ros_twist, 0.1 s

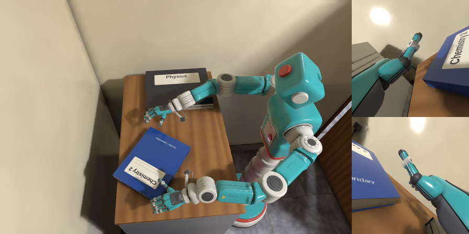R 578 -35 43, 53 32 -78, 82 5 57, 13, tips 70 41 41, 14 64 82, 3 65 83, -8 65 80, -20 72 66. L 564 279 45, 56 -10 -82, -81 -30 -51, 11, tips 70 -41 41, 14 -62 82, 3 -62 83, -8 -62 80, -20 -72 66. Camera 531 514 824, -5 -59 -81, -100 8 0

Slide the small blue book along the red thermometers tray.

right_twist: {linear: {x: 0.021, y: 0.003, z: -0.114}, angular: {x: 0.00, y: 0.00, z: 0.00}}
right_gripper: {position: 0.014}
right_thumb: {thumb_x: 0.000, thumb_y: 0.000, thumb_z: 0.000}
right_index: {index_x: 0.000, index_y: 0.000, index_z: 0.000}
right_middle: {middle_x: 0.000, middle_y: 0.000, middle_z: 0.000}
right_ring: {ring_x: 0.000, ring_y: 0.000, ring_z: 0.000}
right_little: {little_x: 0.000, little_y: 0.000, little_z: 0.000}
left_twist: {linear: {x: 0.036, y: -0.009, z: -0.113}, angular: {x: 0.00, y: 0.00, z: 0.00}}
left_gripper: {position: 0.011}
left_thumb: {thumb_x: 0.000, thumb_y: 0.000, thumb_z: 0.000}
left_index: {index_x: 0.000, index_y: 0.000, index_z: 0.000}
left_middle: {middle_x: 0.000, middle_y: 0.000, middle_z: 0.000}
left_ring: {ring_x: 0.000, ring_y: 0.000, ring_z: 0.000}
left_little: {little_x: 0.000, little_y: 0.000, little_z: 0.000}
